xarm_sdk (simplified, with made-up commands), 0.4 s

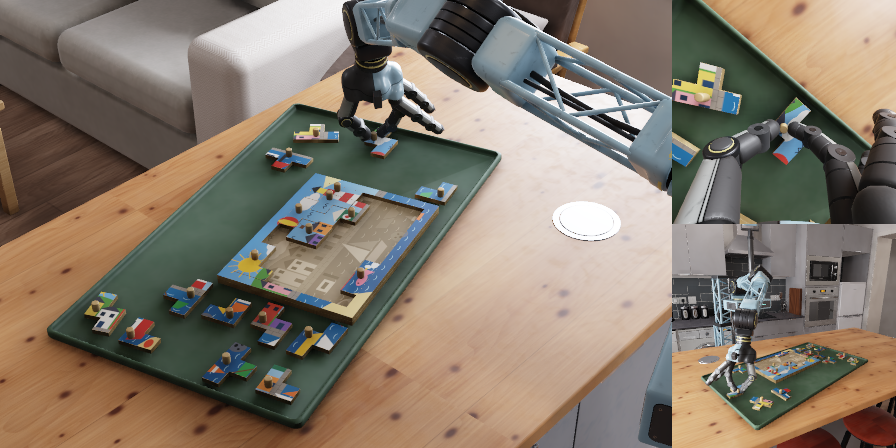R 851 -549 40, 9 -25 -96, -83 -56 6, 9, tips 0 -18 176, 30 116 164, 0 15 178, -30 120 161. Base. Camera 73 1161 1160, 37 -73 -58, -90 -44 -3
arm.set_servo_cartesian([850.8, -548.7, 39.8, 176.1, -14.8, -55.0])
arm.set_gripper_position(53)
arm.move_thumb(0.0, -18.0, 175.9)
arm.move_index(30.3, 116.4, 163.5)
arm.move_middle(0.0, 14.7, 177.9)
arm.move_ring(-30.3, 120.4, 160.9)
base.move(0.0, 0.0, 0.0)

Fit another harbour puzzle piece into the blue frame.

arm.set_servo_cartesian([850.9, -548.8, 43.6, 176.1, -14.8, -55.0])
arm.set_gripper_position(0)
arm.move_thumb(0.0, -16.4, 175.2)
arm.move_index(30.3, 115.3, 164.6)
arm.move_middle(0.0, 12.2, 177.0)
arm.move_ring(-30.3, 120.0, 161.3)
base.move(0.3, 0.0, 0.0)
